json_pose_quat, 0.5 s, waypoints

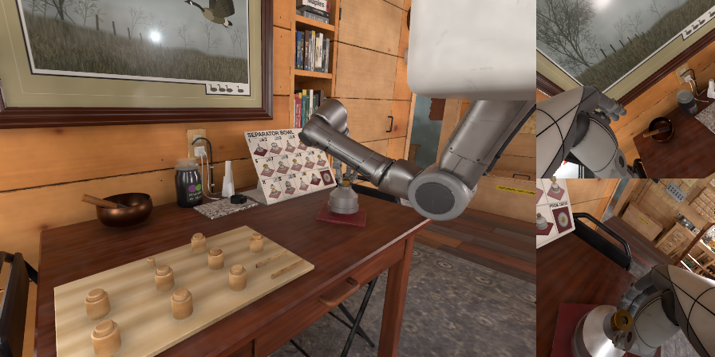R 526 -399 128, 0 0 -100, -4 -100 0, 26, tips 15 28 134, 26 70 135, 7 71 135, -11 47 60. L 646 193 603, 0 0 -100, -100 0 0, 104, tips 9 10 133, 25 -112 135, 7 -113 135, -11 -113 131. Camera 25 315 351, 76 -60 -25, -62 -79 0
{"right": {"position": [0.526, -0.399, 0.128], "rotation": [0.000, 1.000, -0.019, -0.002], "gripper": 0.026, "thumb": [0.015, 0.028, 0.134], "index": [0.026, 0.070, 0.135], "middle": [0.007, 0.071, 0.135], "ring": [-0.011, 0.047, 0.060]}, "left": {"position": [0.646, 0.193, 0.603], "rotation": [0.001, 0.707, -0.707, -0.001], "gripper": 0.104, "thumb": [0.009, 0.010, 0.133], "index": [0.025, -0.112, 0.135], "middle": [0.007, -0.113, 0.135], "ring": [-0.011, -0.113, 0.131]}}

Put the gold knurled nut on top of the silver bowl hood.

{"right": {"position": [0.524, -0.398, 0.128], "rotation": [-0.001, 0.996, 0.095, -0.002], "gripper": 0.031, "thumb": [0.015, 0.026, 0.134], "index": [0.026, 0.074, 0.135], "middle": [0.007, 0.075, 0.135], "ring": [-0.011, 0.046, 0.061]}, "left": {"position": [0.647, 0.193, 0.603], "rotation": [0.000, 0.707, -0.707, -0.001]}}
